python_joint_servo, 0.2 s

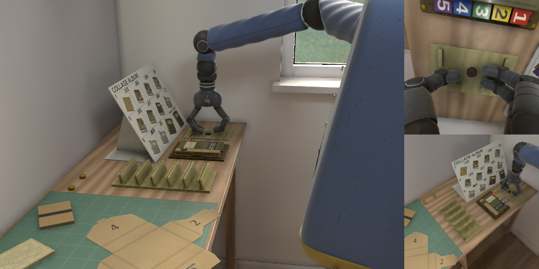R joints 97 54 -115 71 -73 9 81, 839 -624 15, 0 0 -100, 90 44 0, 38, tips 0 -31 159, 15 29 160, -15 29 160. Torso joints 663. Base. Camera -86 861 654, 51 -79 -35, -85 -53 -2
arm.servo_j([1.690, 0.946, -2.005, 1.244, -1.273, 0.165, 1.422])
arm.gripper.move(0.038)
arm.move_thumb(0.000, -0.031, 0.159)
arm.move_index(0.015, 0.029, 0.160)
arm.move_middle(-0.015, 0.029, 0.160)
torso.move(0.663)
base.move(0.000, 0.000, 0.000)

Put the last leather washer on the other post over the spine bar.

arm.servo_j([1.683, 0.945, -2.003, 1.241, -1.268, 0.163, 1.421])
arm.move_thumb(0.000, -0.032, 0.160)
